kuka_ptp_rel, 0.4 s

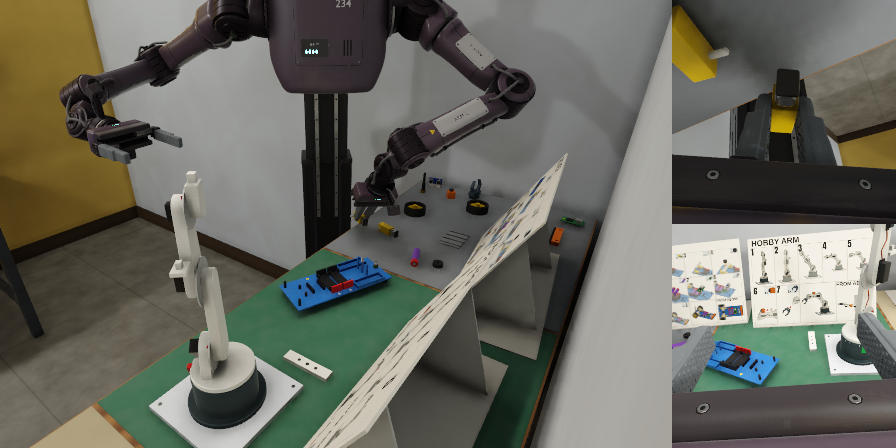R joints -48 51 43 104 -52 52 -150, 389 -366 313, 57 81 -10, 82 -58 -1, 110. L joints 42 44 -90 110 -68 -11 -18, 176 84 50, -46 -26 -85, 27 -95 14, 18. Torso joints 832. Base. Camera 1197 -55 546, -89 6 -45, 7 100 0

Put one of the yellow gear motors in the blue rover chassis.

R: PTP_REL {A1 0.09, A2 0.13, A3 -0.13, A4 -0.21, A5 0.04, A6 0.10, A7 -0.01}
L: PTP_REL {A1 -4.09, A2 13.03, A3 -2.11, A4 9.81, A5 20.58, A6 -7.25, A7 -34.30}
L: GRIP(9.4)
